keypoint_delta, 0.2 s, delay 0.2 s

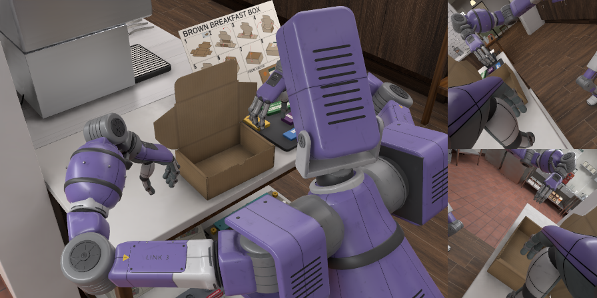R 126 784 1170, 0 100 0, -78 0 -62, 70, tips 15 4 124, 21 89 125, 4 89 125, -12 90 121. L -165 790 897, 0 100 0, -83 0 -56, 36, tips 15 -21 124, 21 -72 125, 4 -73 125, -12 -73 121. Base. Camera 1783, -1 60 80, 100 2 0

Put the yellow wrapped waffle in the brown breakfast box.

R500500500497500497504500503t500500500i500500500m500500500r500500500 L500500500497500497504500502t500500500i500500500m500500500r500500500 B511443493
